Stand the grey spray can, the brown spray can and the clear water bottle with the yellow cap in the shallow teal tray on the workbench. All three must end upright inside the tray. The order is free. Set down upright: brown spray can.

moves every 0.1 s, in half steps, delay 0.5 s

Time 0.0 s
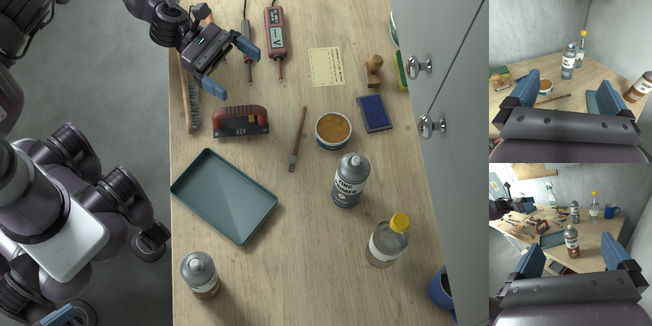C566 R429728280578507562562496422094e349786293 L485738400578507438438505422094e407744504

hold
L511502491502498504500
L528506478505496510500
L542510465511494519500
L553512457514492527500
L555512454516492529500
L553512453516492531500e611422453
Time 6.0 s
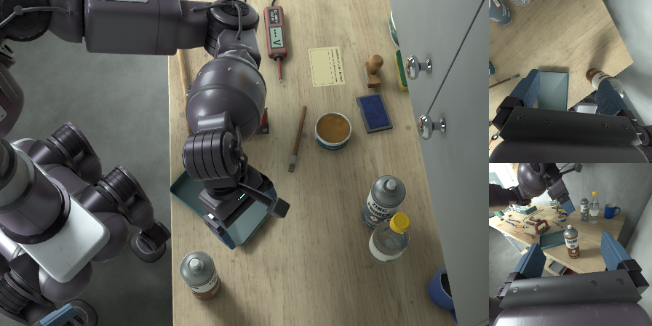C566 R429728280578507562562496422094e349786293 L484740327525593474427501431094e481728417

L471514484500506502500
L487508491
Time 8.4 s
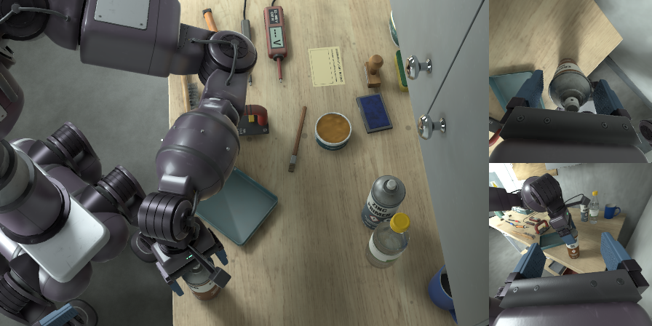C566 R429728280578507562562496422094e349786293 L466760312518595475419500442084e479734405

hold
hold
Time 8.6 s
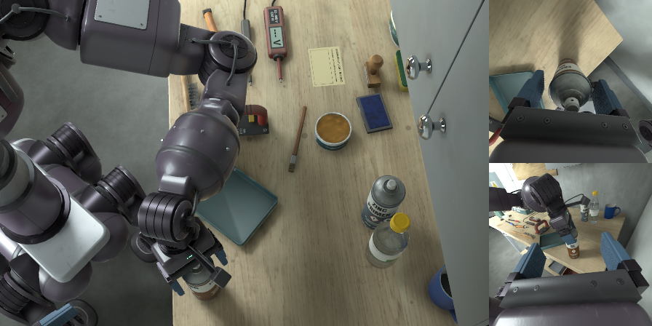C566 R429728280578507562562496422094e349786293 L466760312518595475419500442067e479734405

hold
L498500498
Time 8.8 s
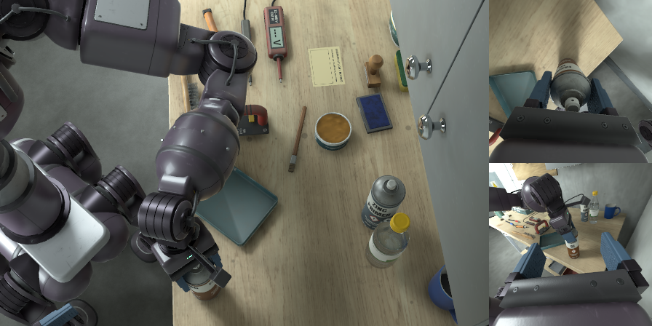C566 R429728280578507562562496422094e349786293 L466760312518595475419500442059e479734405

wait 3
L500482504
L501464512
L506450532500496500500
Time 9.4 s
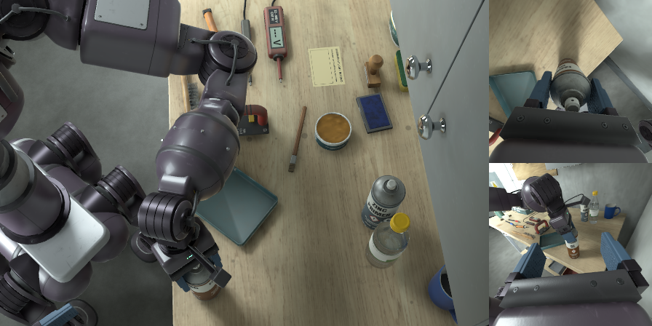C566 R429728280578507562562496422094e349786293 L466760312518595475419500442059e479734405

L506450557500488500500
L511460581500482500500
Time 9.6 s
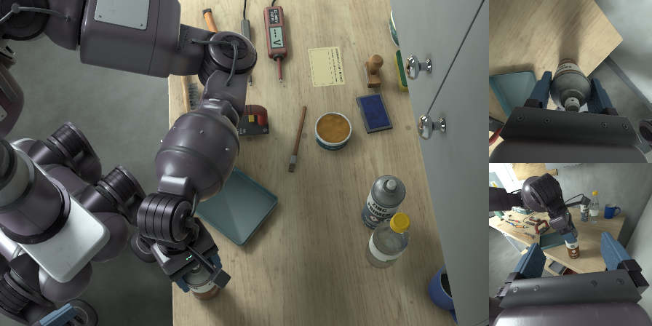C566 R429728280578507562562496422094e349786293 L466760312518595475419500442059e479734405

L514476597500480500500
L515492605500478500500e497492598
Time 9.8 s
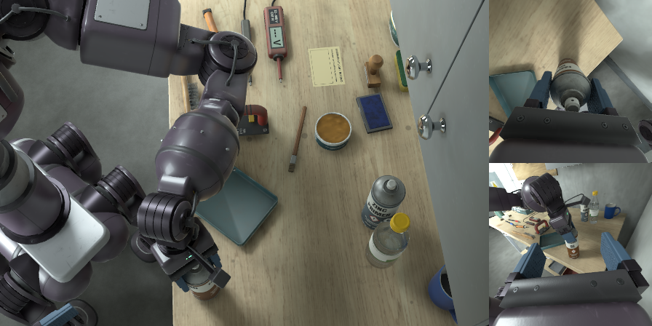C566 R429729280578507562562496422094e349786293 L466758313518595475419500442059e479732406

L515500603500478500500
L512506591500480500500
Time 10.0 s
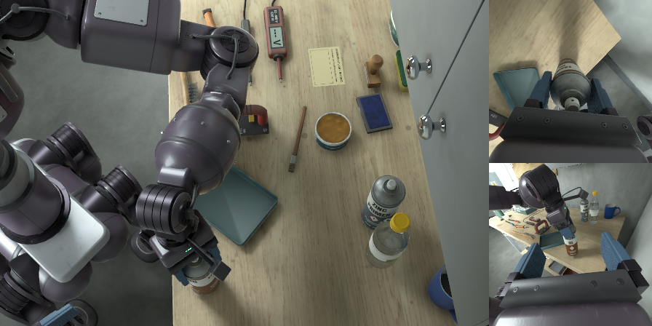C566 R429728280578507562562496422094e349786293 L466752317518595476420500440059e480729410

L509506575500484500500
L506508557500490500500
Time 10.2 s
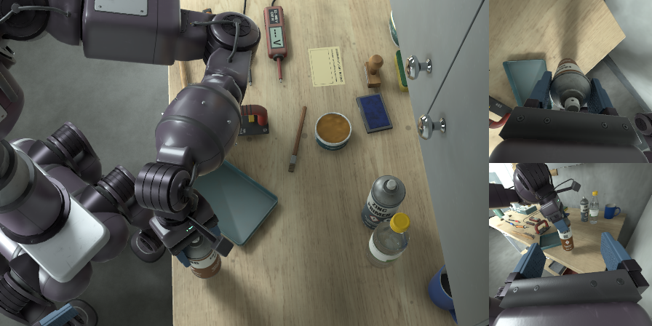C566 R429728279578507562562496422094e349786293 L467749326520595477425500434059e481727420

L505506540500494500500
L503502520
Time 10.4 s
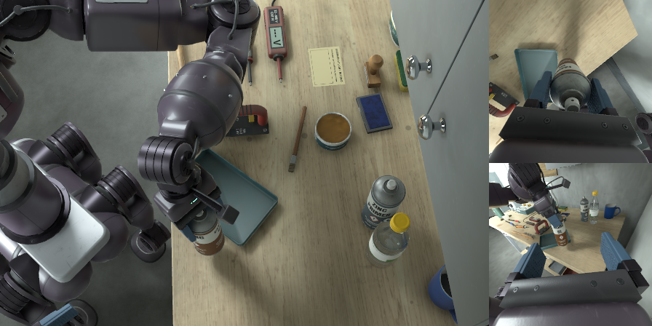C566 R429729280578507562562496422094e349786293 L469748338522595478430500428059e480727431

L502498506
L500500500502500500500
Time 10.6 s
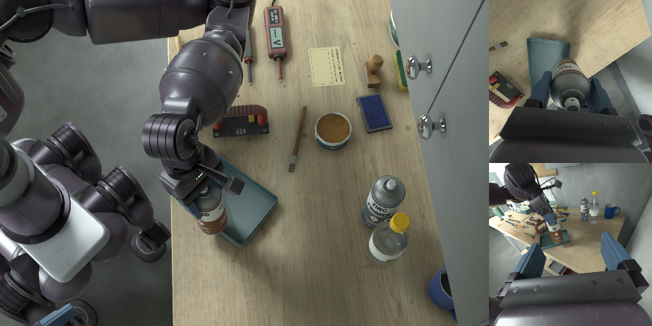C566 R429728280578507562562496422094e349786293 L470749347523595480435500424059e478725440

hold
L500500500
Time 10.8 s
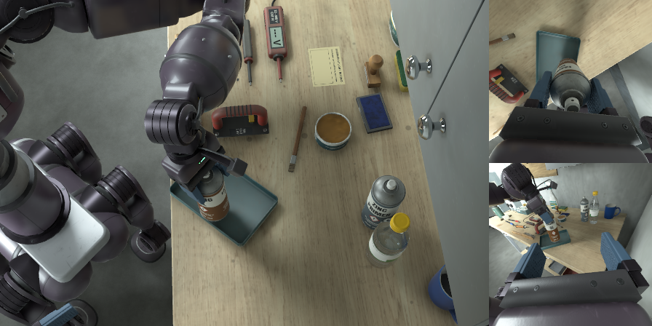C566 R429728280578507562562496422094e349786293 L470750353524595480438500422059e477724445

L500510500
L500522502
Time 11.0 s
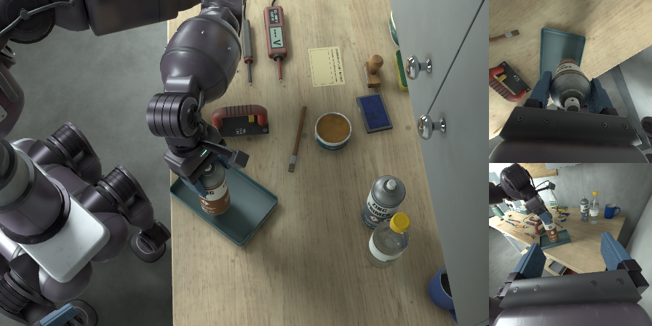C566 R429728280578507562562496422094e349786293 L471750354524595480438499421059e477723446

L500526502
L500522502
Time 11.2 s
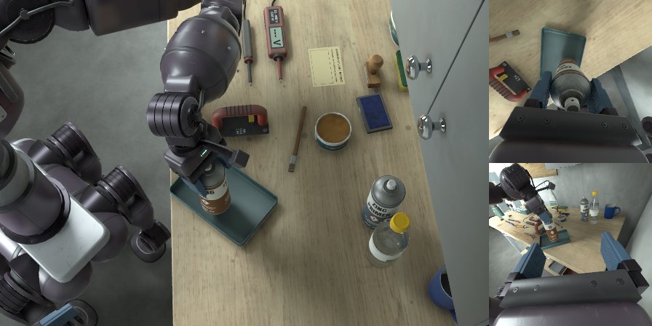C566 R429728280578507562562496422094e349786293 L471751354524595481438500421059e477723446

L500520500
L500516500
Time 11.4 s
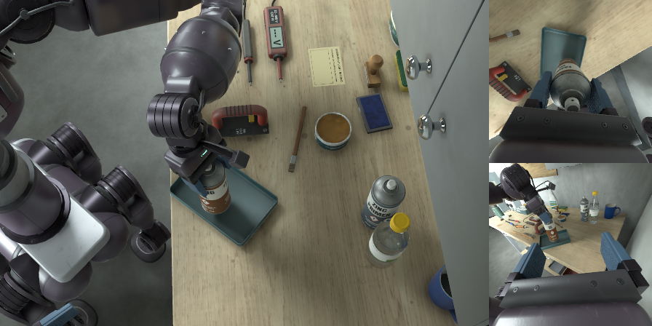C566 R429728280578507562562496422094e349786293 L471751354524595481438500421059e477724446

L500512500
L500508500500500500519
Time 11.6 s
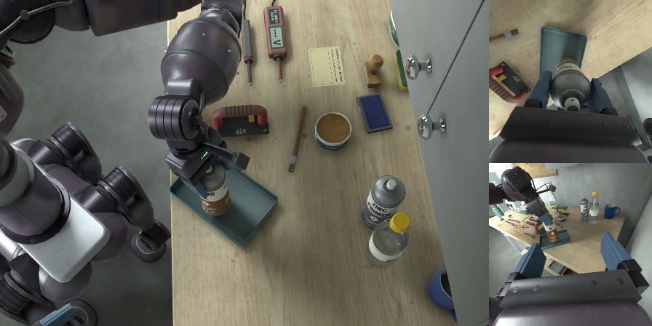C566 R429729280578507562562496422094e349786293 L471754355524595481438500421059e476725447

L500504500
L500504500
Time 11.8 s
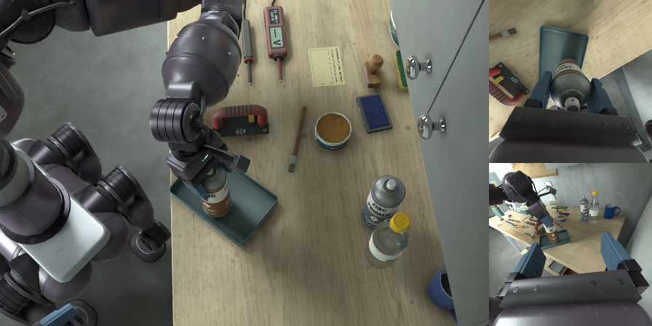C566 R429728280578507562562496422094e349786293 L471757355524595481438500421059e476726447

hold
hold
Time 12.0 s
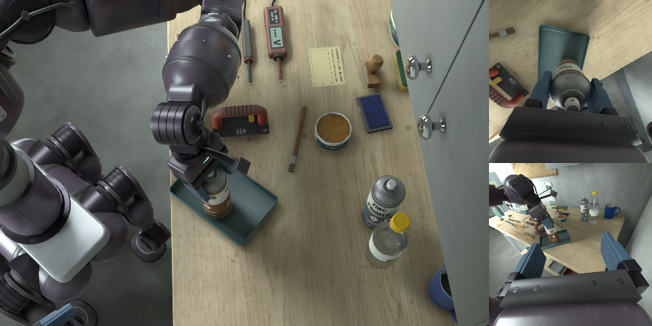C566 R429728280578507562562496422094e349786293 L471759355524595481438500421059e476727447

hold
L498476502
